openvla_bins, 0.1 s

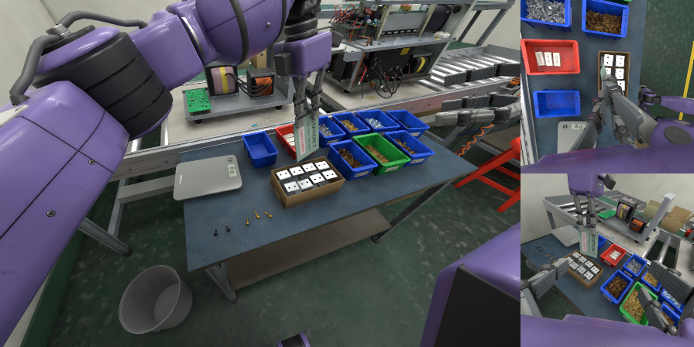R 355 -135 349, -68 -10 73, 64 -56 52, 128. L 116 -150 455, 22 72 66, 54 47 -70, 2. Camera 472, 0 -68 -74

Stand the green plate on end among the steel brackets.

128 128 128 128 128 128 255 136 132 123 132 128 142 0
